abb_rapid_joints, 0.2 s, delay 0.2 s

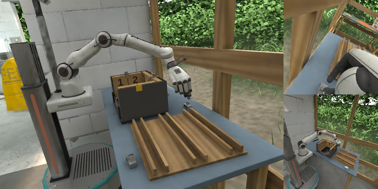R joints 21 54 61 -59 59 82, 773 -392 88, 18 -2 -98, -4 -100 1, 5, tips 21 48 176, 23 85 178, 9 62 105, -14 57 94, -30 56 84. Torso joints 470. Base. Camera 270 -1323 475, 21 92 -32, 96 -26 -11
MoveAbsJ [21.3,53.8,61.1,-58.9,59.4,82.3], vmax, fine, tool0;
g_MoveTo 4.6;
Set_thumb [21.3,47.9,176.3];
Set_index [22.6,85.4,178.1];
Set_middle [8.8,62.1,105.2];
Set_ring [-14.2,57.3,93.9];
Set_little [-30.0,55.6,84.4];
Set_torso [470.3];
Set_base [0.0,0.0,0.0];

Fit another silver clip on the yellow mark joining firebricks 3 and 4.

MoveAbsJ [21.2,56.5,60.5,-59.1,58.0,84.1], vmax, fine, tool0;
g_MoveTo 4.1;
Set_thumb [21.3,48.0,175.8];
Set_index [22.5,85.4,178.0];
Set_middle [8.7,62.2,105.4];
Set_ring [-14.3,57.4,94.1];
Set_little [-30.4,55.6,84.1];
